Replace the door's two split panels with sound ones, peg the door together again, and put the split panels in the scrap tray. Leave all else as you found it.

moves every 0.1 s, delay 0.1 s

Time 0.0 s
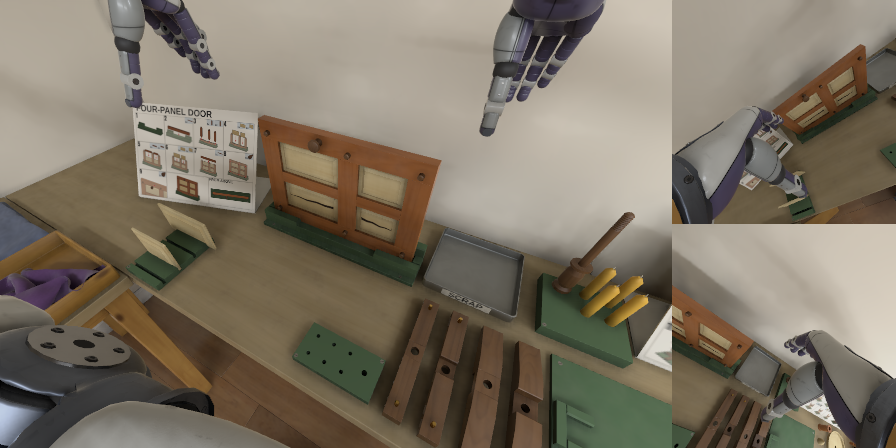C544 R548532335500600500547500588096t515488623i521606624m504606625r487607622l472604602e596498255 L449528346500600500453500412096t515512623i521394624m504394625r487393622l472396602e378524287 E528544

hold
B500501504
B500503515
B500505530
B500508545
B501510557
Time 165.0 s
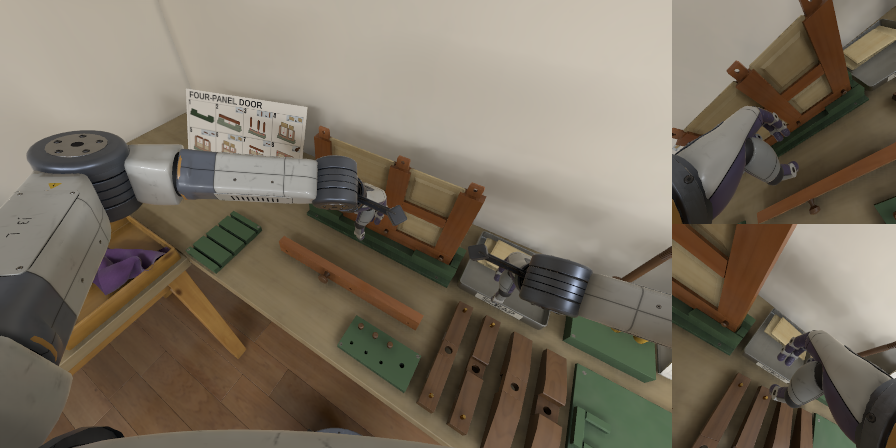C551 R587636320500600500556500583039t515520624i524574626m506574625r490541566l479539560e638568249 L516623349501600500443500418042t515482624i523424626m506425626r490460566l478461559e420560319 E504550

L473548488500499500500e480525487
L478547490e485523488
L485541493
L492532497
L497520499
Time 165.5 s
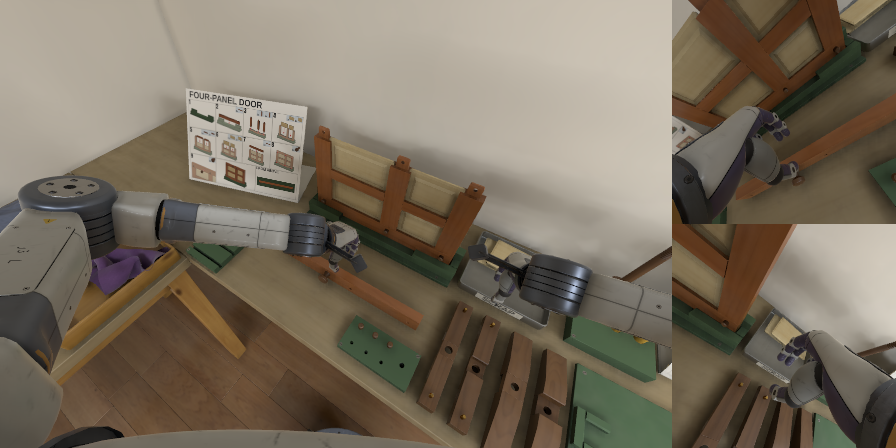C551 R587636320500600500556500583039t515520624i524574626m506574625r490541566l479539560e638568249 L504646343500600499444500417042t515482624i523424626m506425626r490460566l478461559e411573313 E504550

L499511500
L500504500
hold
hold
L500511500
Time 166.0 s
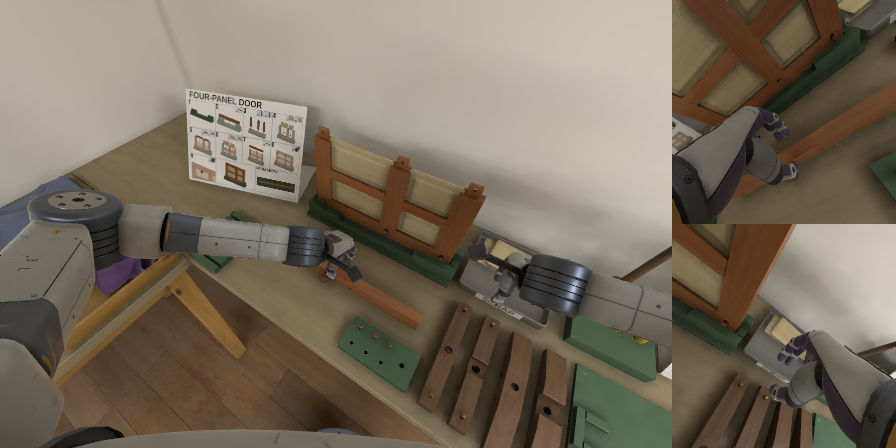C551 R587636320500600500556500583039t515520624i524574626m506574625r490541566l479539560e638568249 L503652343500600499444500417042t515482624i523424626m506425626r490460566l478461559e411576311 E504550

L501522500
L500527500
L500524500e506511498
L500517499
L500510500
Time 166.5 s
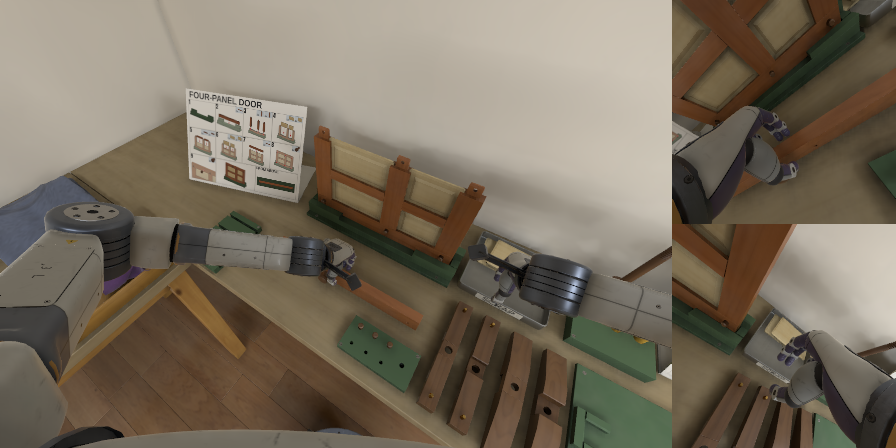C551 R587636320500600500556500583039t515520624i524574626m506574625r490541566l479539560e638568249 L503661343500600499444499417042t515482624i523424626m506425626r490460566l478461559e413581310 E504550

L500504500
hold
hold
hold
Lt502486500i498507501m497508501
Lt501485501i499507501m497507502
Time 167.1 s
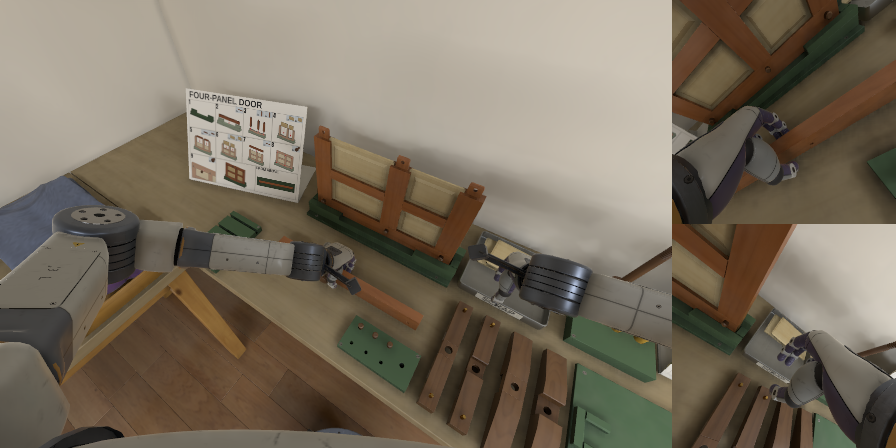C551 R587636320500600500556500583039t515520624i524574626m506574625r490541566l479539560e638568249 L503664343500600500444500417042t515482624i523424626m506425626r490460566l478461559e413583310 E504550

Lt502484500i499507501m498508501
Li500507500m500510499
Lt501488498i499508499m500511498
Lt501482496i499509499m500511498
L500501500t502475493i499508499m500511497
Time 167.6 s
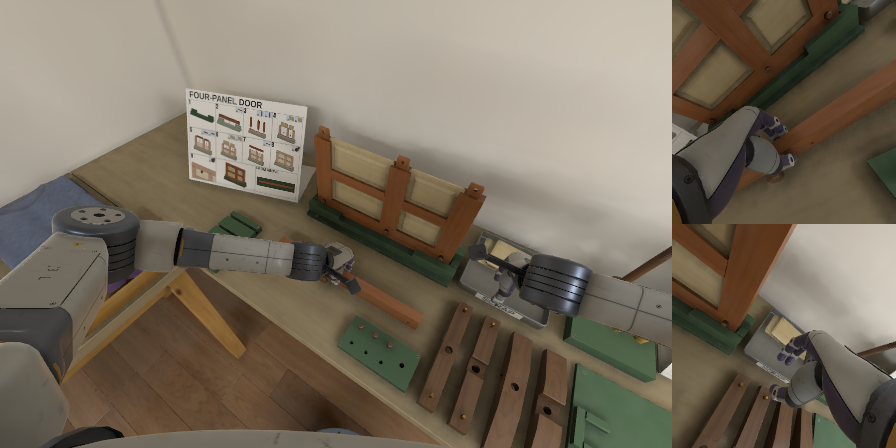C551 R587636320500600500556500583039t515520624i524574626m506574625r490541566l479539560e638568249 L503664343500600500444500417020t516468626i522433627m504434628r490460566l478461559e413583310 E504550

Lt502472491i500508499m501511497
Lt501472490i500510498
Lt500473491i500511498
hold
hold
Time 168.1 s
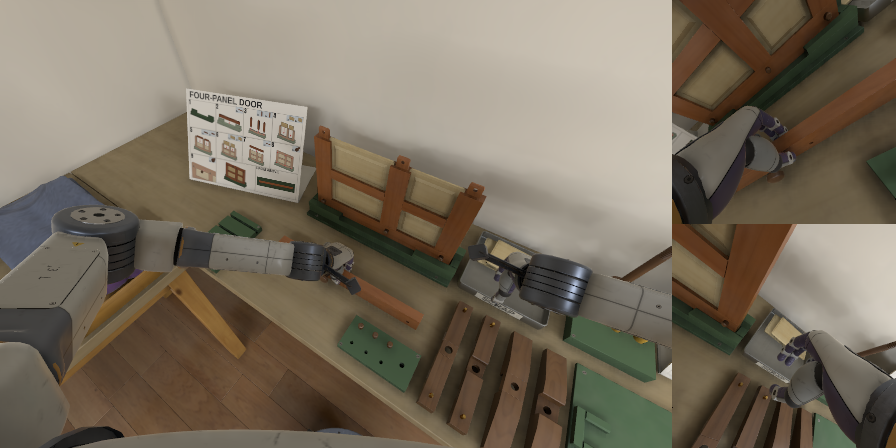C551 R587636320500600500556500583039t515520624i524574626m506574625r490541566l479539560e638568249 L503664343500600500444500417018t516466626i522433628m503433629r490460566l478461559e413583310 E504550

hold
Rt500499500i500501500m500499500
Rt499493501i498509501m499490495
Rt500481501i496521501m499478479
Rt500474499i493526499m500472461
Rt500476498i494522497m501482457
Ri495511497m501493472
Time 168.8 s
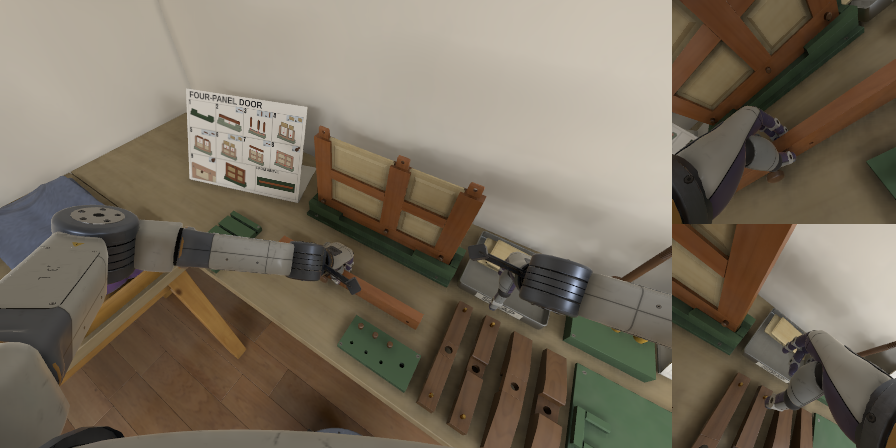C551 R587636320500600500556500583059t515498625i518598626m505546594r490541566l479539560e638568249 L503664343500600500444500417018t516466626i522433628m503433629r490460566l478461559e413583310 E504550

hold
Rm500500497
Rt501499500
hold
Rt500515501i500488501 L500496501
Rt500512501 L500487501
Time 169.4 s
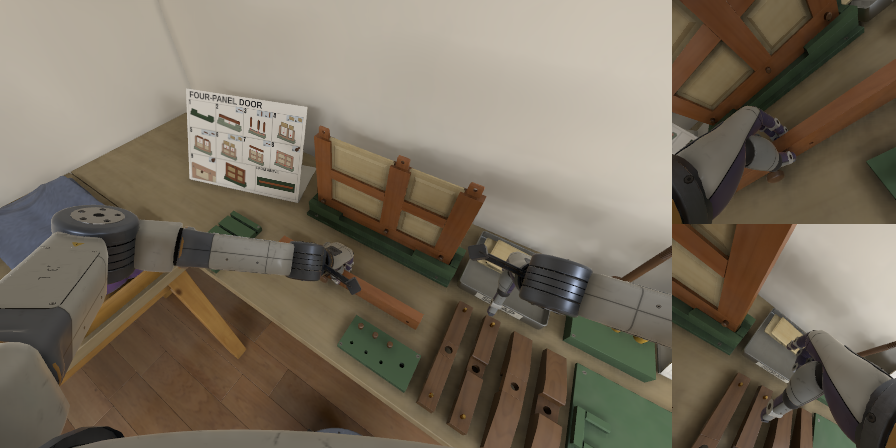C551 R587636320500600500556500583071t515488623i515605624m506544575r490541566l479539560e638568249 L503664343500600500444500417018t516466626i522433628m503433629r490460566l478461559e413583310 E504550

Rt500513501i500488499 L501472503
Ri500488488 L503457504
Rt500503498i501486483 L505448507e498469510
Rt500506493i501489485 L508445510e500466511
Rt500510485i501490493 L510446514e505467511
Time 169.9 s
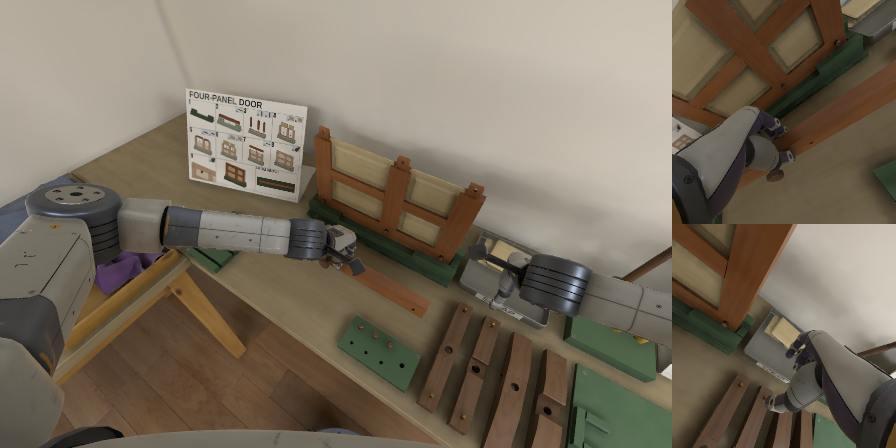C551 R587636320500600500556500583042t515504624i516579611m506544575r490541566l479539560e638568249 L504646345500600500444500417018t516465626i522432628m503432629r490460566l478461559e411574312 E504550

Rt500510484i501490499 L512448517e509467511
Rt501510488 L514449520
Rt501510495i500495500 L515449522500501500500
R494501498t501510498i500497500 L517450523
R484502496t500504499i500498499 L517451525
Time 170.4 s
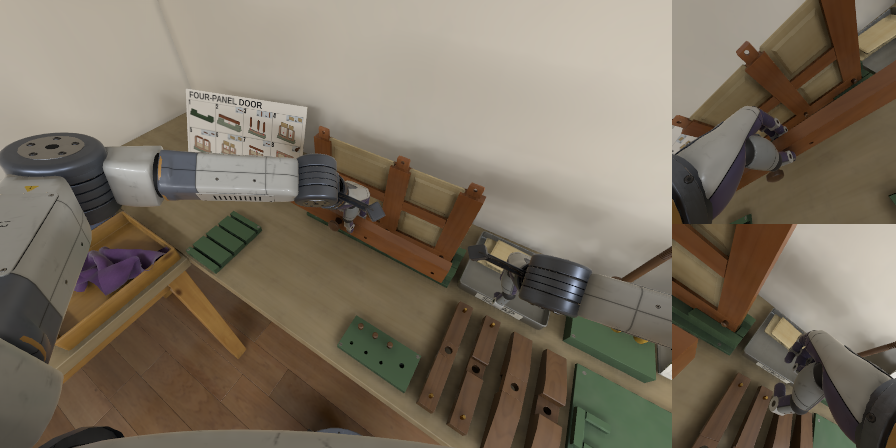C551 R587636320500600500556500583020t516521607i517568608m506544575r490541566l479539560e638568249 L511620355500600500444500417018t516465626i522432628m503432629r490460566l478461559e415559317 E504550

R471505493t500504498i501492496m500500498r500500498l500500498 L518453525e520474508
R461507491t500502500i500499500m500500499r500499500l500500499 L518453527e521473506
R453508489t501503501m500500501r500500501l501500500e480528532 L519453527
R449509488t501502500i500499501m500500501r500500501l500500501e474531535 L519453528
R448509488t501508497i501492496m500500497r500501498l500501498e469533535 L519454527500501499500
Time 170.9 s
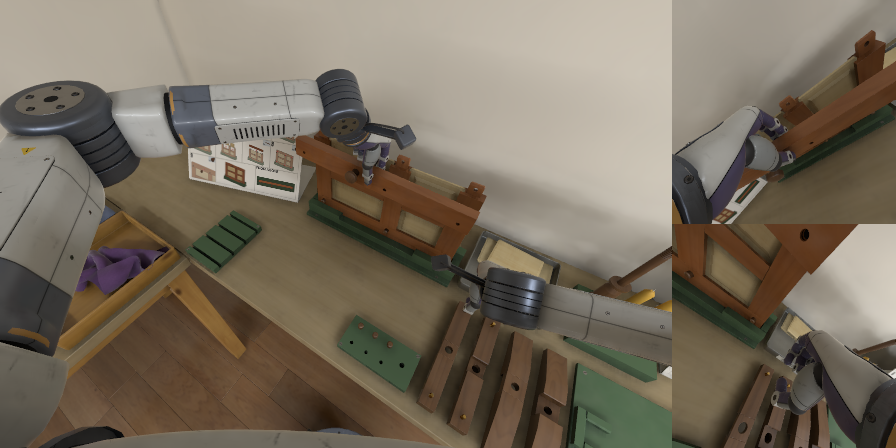C551 R569639316500600500556500583012t517527607i517565608m506543574r490540566l479539559e632576258 L520596368500600499444499417018t516465626i522432628m503432629r490460566l478461559e426545321 E504550

R448510487t500501500i500501500m499500500r499500500l500500501e464535533 L517457527
R448510488m500500501r500500501l500500501e460534531 L516463525
R449512488e457533528 L514473522
R450514488e455533523 L510488517
R451517488e454531518 L505501510
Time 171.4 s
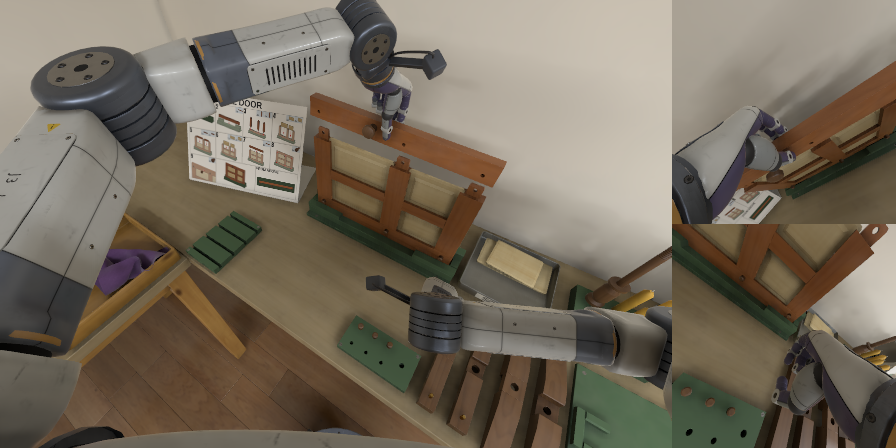C551 R543644309500600500556500583010t517529606i518565608m506543574r490540566l478539560e614594275 L528578380501600499443499418018t516465626i522432628m503432629r490460566l478461559e440537322 E504550

R454522489e456528513 L502508505
R459528490e461525507 L500509501
R472529493 L499506500
R484526496
R494520498
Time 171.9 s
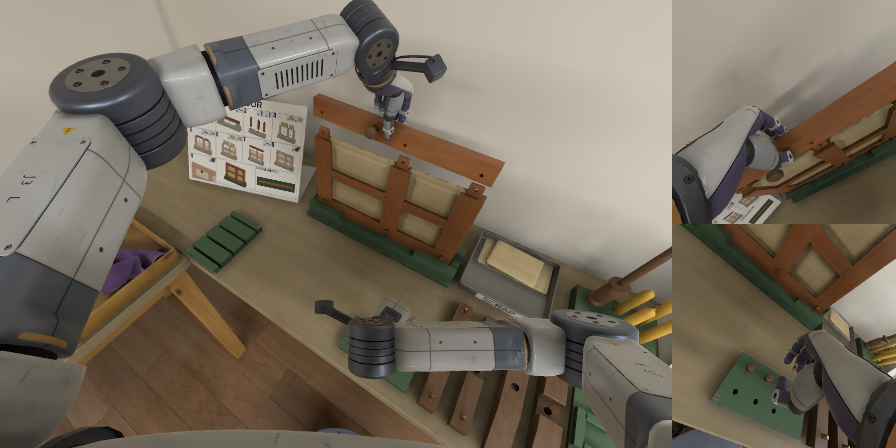C551 R524657305500600500556500583011t517529606i518566608m506543574r490540566l478539560e594607280 L529582382501600499443500418018t516465626i522432628m503432629r490460566l478461559e443539322 E504550

R499512499
R500506499
hold
hold
hold
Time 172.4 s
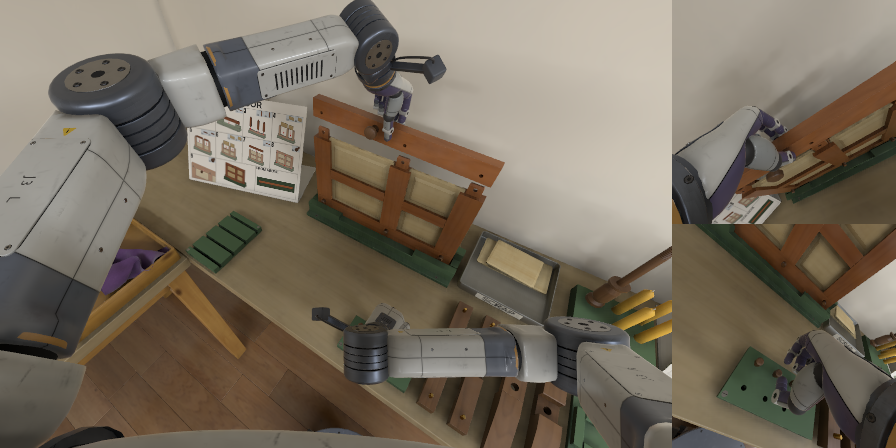C551 R523662304500600500556500583011t517529606i518566608m506543574r490540566l478539560e592610279 L529582382501600499443500418018t516465626i522432628m503432629r490460566l478461559e442539322 E504550

hold
R501506501499500500500 L500502499501500499500
R502512501 L500505498501500497500
R501513501499500500500 L499508498501500497500
R500509500 L499509499501500497500
L499509500
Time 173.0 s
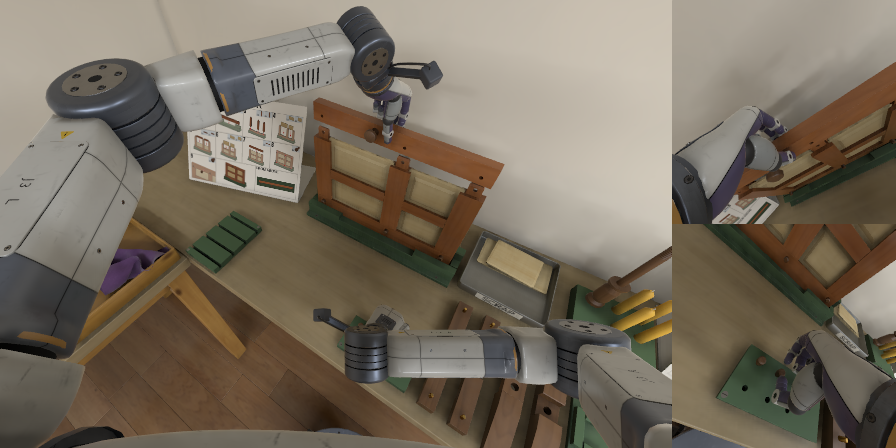C551 R523665305500600499556501583011t517529606i518566608m506543574r490540566l478539560e592610278 L529583382503600501443502418018t516465626i522432628m503432629r490460566l478461559e440541322 E504550

L499509500
L500508499
L501508499
L500507500
R500500500 L500505500
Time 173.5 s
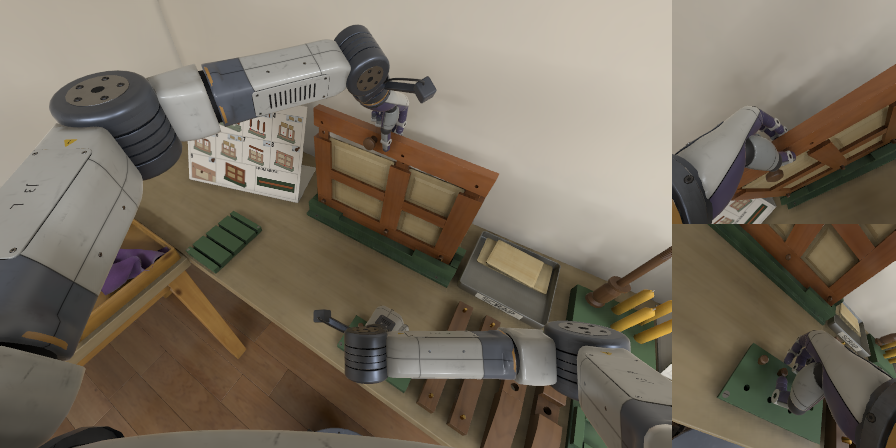C551 R523666305500600499556501583011t517529606i518566608m506543574r490540566l478539560e592610277 L529588382505600501443504418018t516465626i522432628m503432629r490460566l478461559e439543323 E504550

L499503500
hold
hold
L499503500500499500500
hold
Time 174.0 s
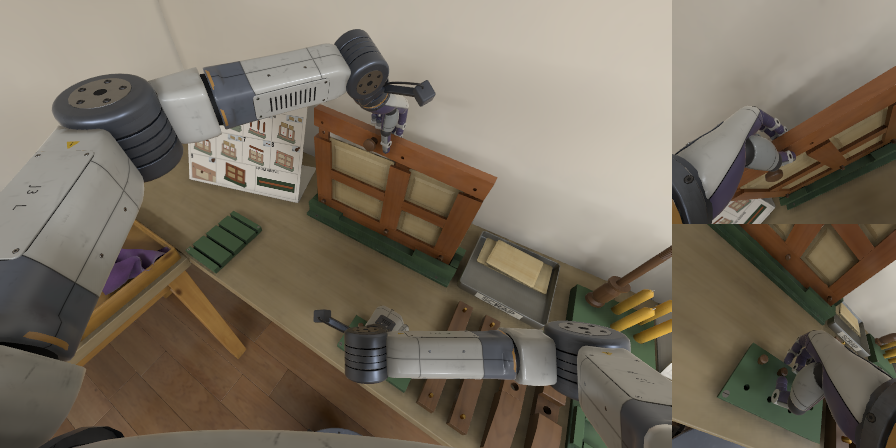C551 R523666305500600499556501583011t517529606i518566608m506543574r490540566l478539560e592611278 L529589382505600501443504418018t516465626i522432628m503432629r490460566l478461559e439544323 E504550

L499502499
L499502499501499500500
hold
L499501500
L499501500
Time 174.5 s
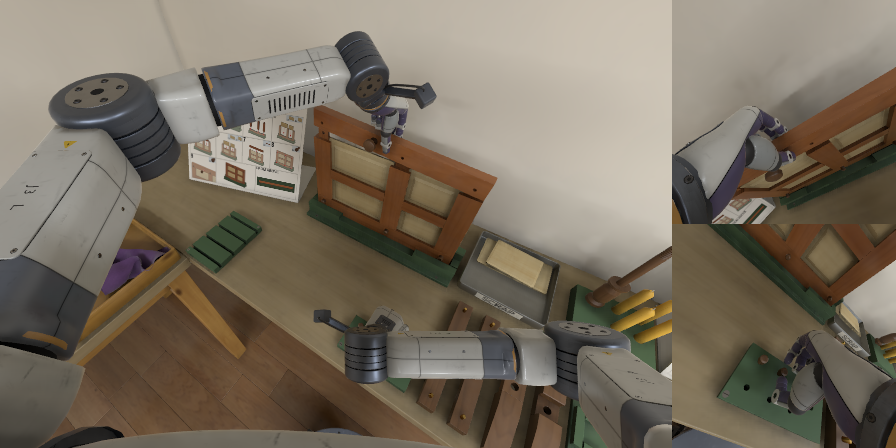C551 R523666305500600499556501583011t517529606i518566608m506543574r490540566l478539560e592611278 L529589382506600503444506417018t515465626i522432628m503432629r490460566l478461559e438544323 E504550

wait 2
L499500500500499500500
L499499500
L500498500501499500500
L500497500501499500500
hold
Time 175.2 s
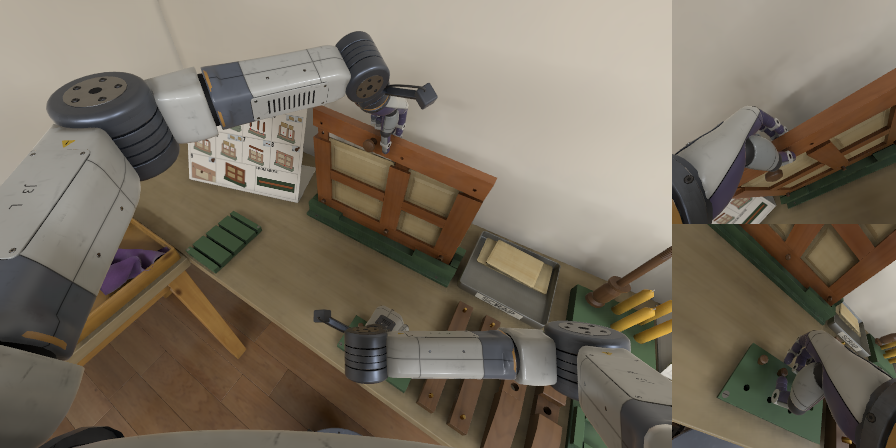C551 R523666305500600499556501583011t517529606i518566608m506543574r490540566l478539560e592610277 L529589381505600504445506417018t515465626i522432628m503432629r490460566l478461559e438544323 E504550

hold
hold
hold
Rt500505500i500495500 L500502501499500499500
L499507501499500498500
Ri500495500 L499510500498500497500
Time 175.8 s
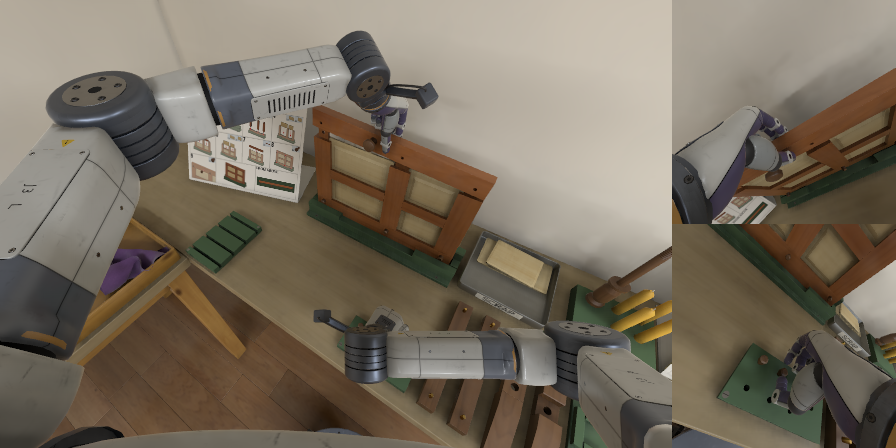C551 R523666305500600499556501583009t517529606i518565608m506543574r490540566l478539560e592610277 L529589381505600503445506416018t515465626i522432628m503432629r490460566l478461559e438544323 E504550

Ri500495500 L499510500498499497500
Ri500495500 L500508500
Rt501499500i501495500 L500507500499500498500
Rt501502498i501497498r500500499l500500499
Rt501510494i502491494m500500497r500500497l500500497
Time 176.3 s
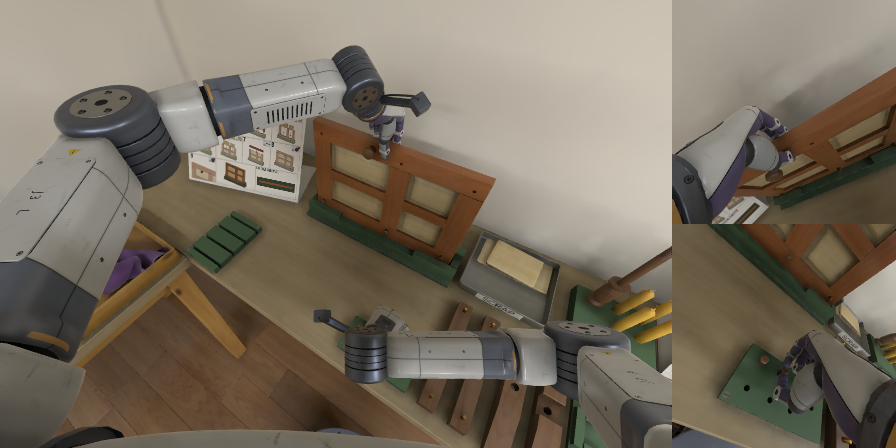C551 R523666305500600499556501583003t517533607i518558608m506543574r490540566l478539560e592610277 L529593382509600501446506416018t515465626i522432628m503432629r490460566l478461559e437547323 E504550

Rt502518490i503486490l501500497
Rt502518490i503484489m500500497r500500497 L500501500
Rm500500497r500500497l501501498e500508488
Rt501513494i503487493m500500497l501501498e499519474
Rt500509496i501491495m500500497r500500497l500500498e497525464
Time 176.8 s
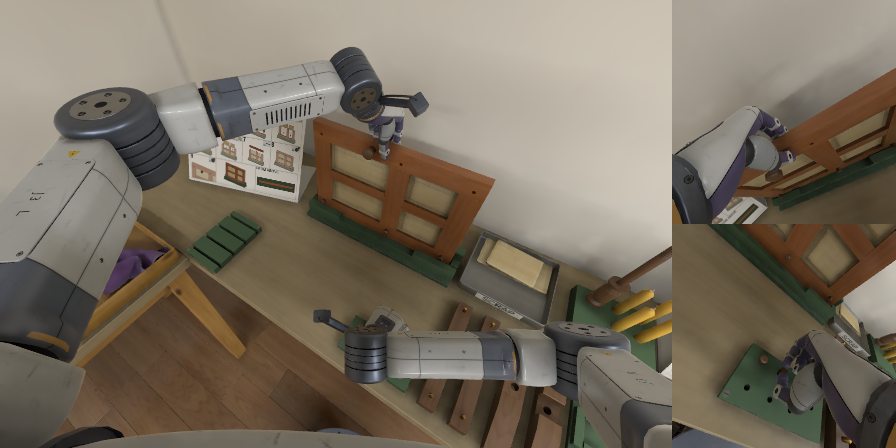C551 R523666305500600499556501583001t518534606i519557608m506544570r490540562l479540556e592612276 L529594382510599501446506416018t515465626i522432628m503432629r490460566l478461559e437548323 E504550

Rt500510495i502490494m500500497r500500497l500500498e494525461
R500501500t501512494i503488493m500500497l500500498e491523460
Rt501514493i503487492m500500497r499501497l500501498e488522460
Rt502516491i504485490m500500497l500501498e485521460
Rt502518490i504483489m500501498e482519459
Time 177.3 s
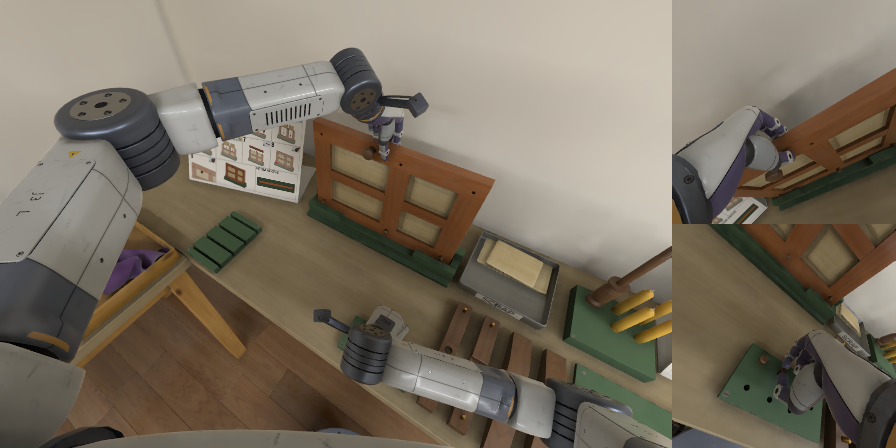C551 R523666305500600498556502583001t518534606i518557608m506544565r490540558l479540553e588623257 L529594382510599501446506416018t515465626i522432628m503432629r490460566l478461559e437548323 E504550

Rt502519488i504482487m500501498r500501499l500501499e479517459
Rm500501499l500501499e476515459
Rr500501499e473513459
Rr500501499e469510459
Re467507461
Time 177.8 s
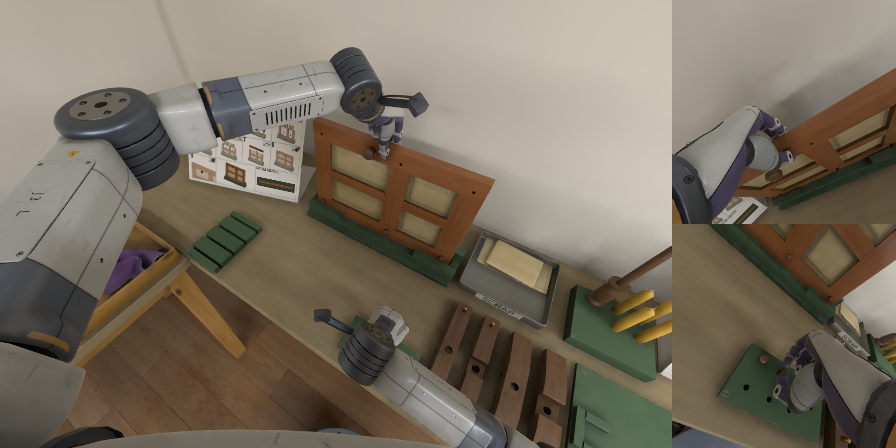C551 R523666305500600498556502583002t518534606i519557608m506545563r490542556l478542551e577632237 L529594382510600501446506416018t515465626i522432628m503432629r490460566l478461559e437548323 E504550

R500496500e475504474
R500489500e487502490
R500481501503500499500t502518489i504482488r500501500
R499477502506500496500t501514492i502486491m500501499r500501499
R497472504510500493500t501509495i502490494l500500499
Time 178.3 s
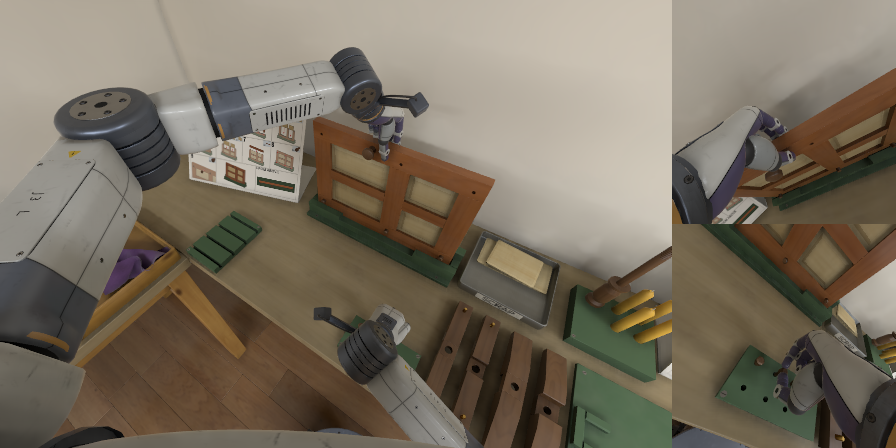C551 R524662305500600499556500583002t518534606i519557608m506545563r490543556l478542551e567634227 L529594382510599501446506416018t515465626i522432628m503432629r490460566l478461559e437548323 E504550

R495468506514500491500i501491494
R495467508515500490500i500490494
R494467511516500489500t501512494i502488493m500499501e496500516
R494468513516500489500t501514492i503487491l500500501e495500516
R493469514516500489500t501516491i503485490r499500501e492500512
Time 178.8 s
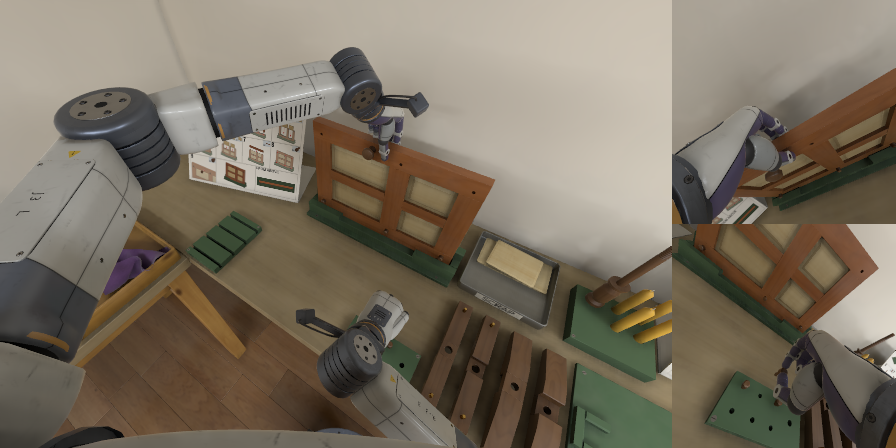C551 R522646309516596522554473580002t518534606i518557608m506546562r490543555l478542550e565634231 L529594382510600501446506416018t515465626i522432628m503432629r490460566l478461559e437548323 E504550

R493470514516500489500t501514492i503487491e491500513
R493470515516500489500
R494471517517500489500t501509495i502490494m500501499r500500499l501500499
R494471518516500490500t501509496i502491495
R494472518516499490500l501500500
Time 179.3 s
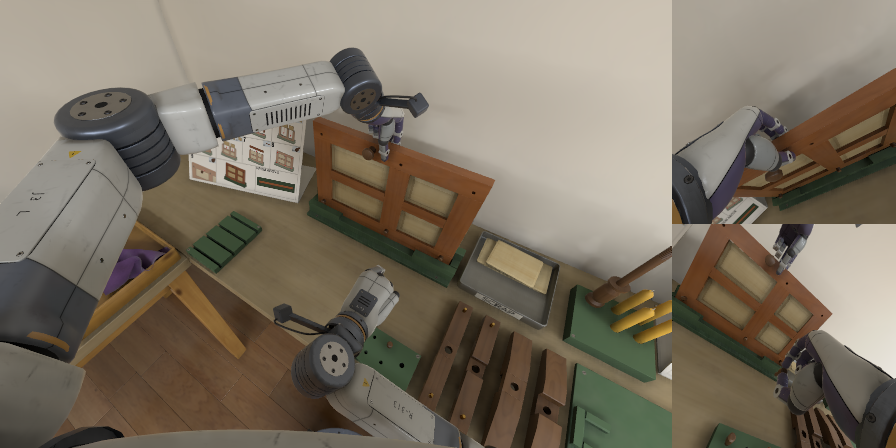C551 R520630318533581548545442568002t518534606i519557608m506545563r489543556l478542551e561634240 L529594382510600501446506416018t515465626i522432628m503432629r490460566l478461559e437548323 E504550

R495472518516499489500
R496473519516500489500i501491494m500499501
R497473521517500489500e503494527
R497475523517500490500e506493528
R499477524516500489500
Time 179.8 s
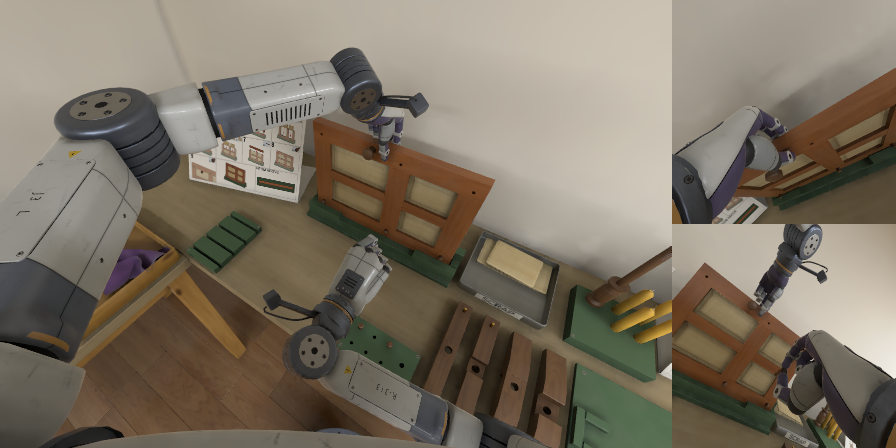C551 R518614328546557568532418547002t518534607i518557608m506545563r490543555l478542551e561632251 L529594382510600501446506416018t515465626i522432628m503432629r490460566l478461559e437548323 E504550

R501479526516500489500
R503480527516499489500
R505482529516499490500
R506484530516500490500
R508488530515500490500
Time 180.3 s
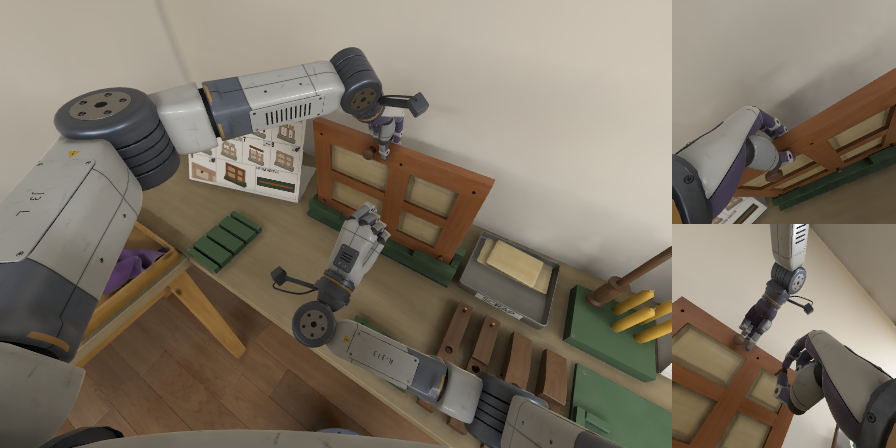C551 R519602342554526580514403522002t518534607i518557608m506545563r490543555l478542551e565627264 L529594382510600501446506416018t515465626i522432628m503432629r490460566l478461559e437548323 E504550

R510491529514500490500
R512495525511499493500
R512498521507499496500
R509500514
R506500509
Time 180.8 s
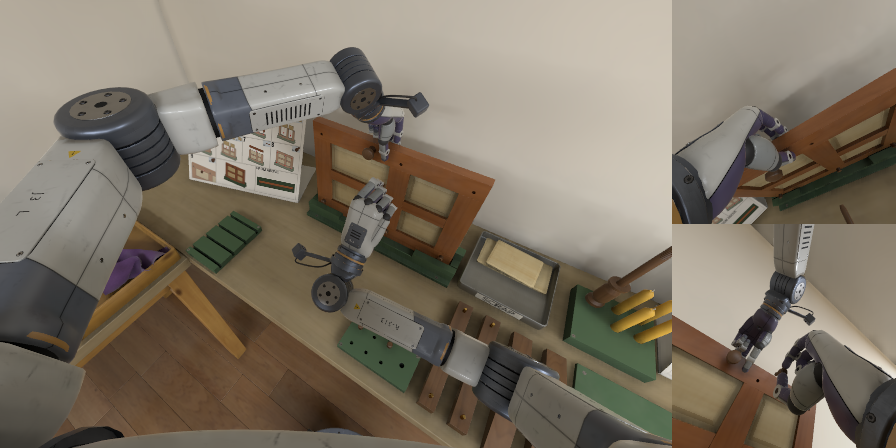C551 R524597355555501583501400500002t518534607i518557608m506545563r490543555l478542551e569622273 L529594382510600501446506416018t515465626i522432628m503432629r490460566l478461559e437548323 E504550

R503500504
hold
hold
R505500507e503496505
R510500515499501500500
